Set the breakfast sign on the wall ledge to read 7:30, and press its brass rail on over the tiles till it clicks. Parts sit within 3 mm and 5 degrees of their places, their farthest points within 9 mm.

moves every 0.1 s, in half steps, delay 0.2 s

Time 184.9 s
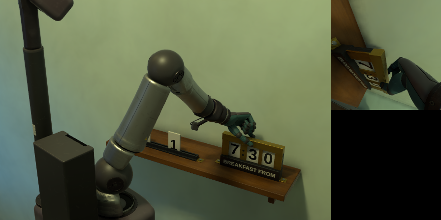C525 R576703619564567462550500586010t514528624i515563625m507545563r490543556l478542551e500610551

Ri500506500m500497505r500499504l500499503
Rt501497500m500498508r500498507l501498505
R499498498m500500506r500499504l500499502
R499486498t500501500m499501505r500500503
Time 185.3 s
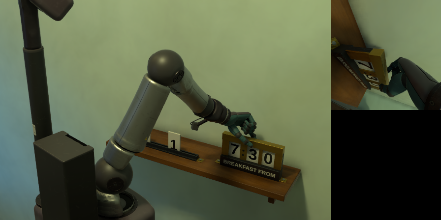C525 R576703619564567462550500586019t514522624i515571625m507542567r490542559l478541554e500610551

R497472497t500501500m499501503r500500502l500500502
R492448492
R479434483r500500502
R454434467m500501501r500500502l500500502
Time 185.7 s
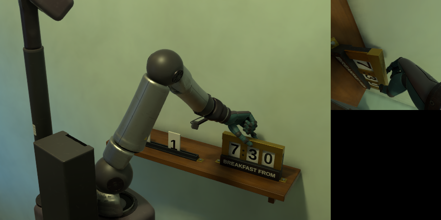C525 R576700619564567462550500586019t515523624i516571625m506543573r490541564l478540556e497609550

R428448451
R418464444r500499501
R424472444l501500501
R443480458
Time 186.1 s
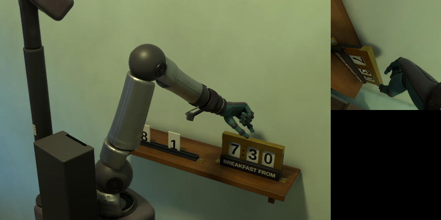C525 R568690613564567463550500586019t515523624i516571625m506544574r490541566l478540559e479603545

R460488469
R479494483
hold
R497498497
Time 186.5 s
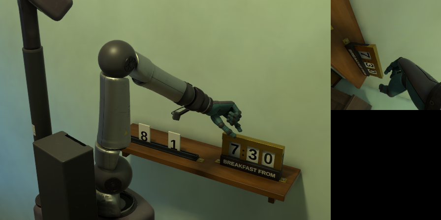C525 R558687607565567463550500586020t515523624i516571625m506544574r490540566l479539559e466601543

hold
hold
hold
hold
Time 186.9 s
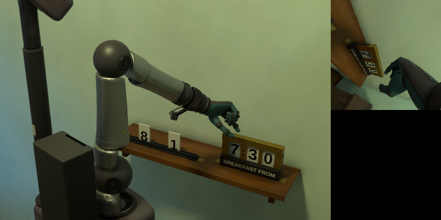C525 R557687606564567462551500586020t515523624i516571625m506544574r490540566l479539559e465601543

hold
hold
hold
hold
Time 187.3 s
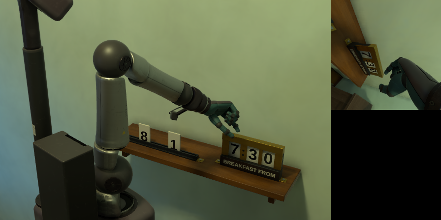C525 R557687606564567462551500586020t515523624i516571625m506544574r490540566l479539559e465601543

hold
hold
hold
hold
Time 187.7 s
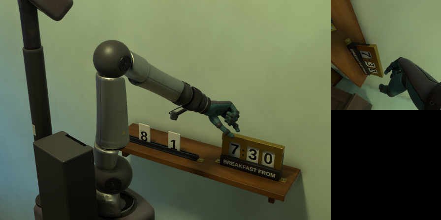C525 R557687606564567462551500586020t515523624i516571625m506544574r490540566l479539559e465601543

done
